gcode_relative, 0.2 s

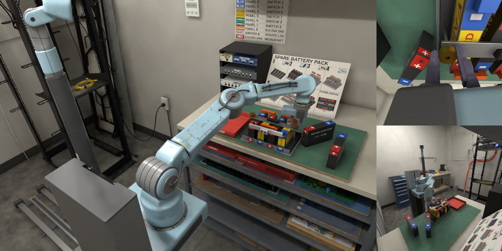R 706 -260 133, -1 -1 -100, -22 97 -1, 25. Base. Camera -374 -525 836, 64 54 -54, 60 -80 -9

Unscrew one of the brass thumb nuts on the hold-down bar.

G91 G1 X5.3 Y2.6 Z0.0 A0.1 B0.1 C24.5 S0.0
